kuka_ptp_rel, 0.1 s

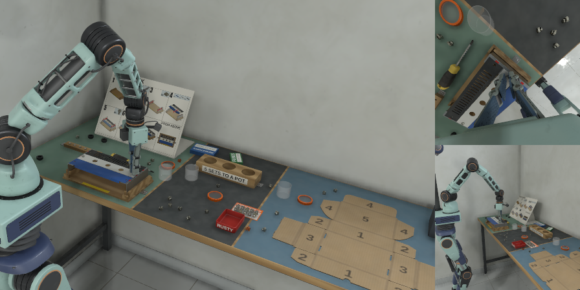R joints 46 41 40 112 -39 41 -128, 470 -110 90, 0 1 -100, -57 -82 -1, 9. Torso joints 426. Base. Camera -780 -921 962, 83 33 -45, 41 -91 9

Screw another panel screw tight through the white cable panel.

PTP_REL {A1 -2.29, A2 -0.88, A3 -2.82, A4 -0.08, A5 2.62, A6 -0.80, A7 9.63}
GRIP(0.0)
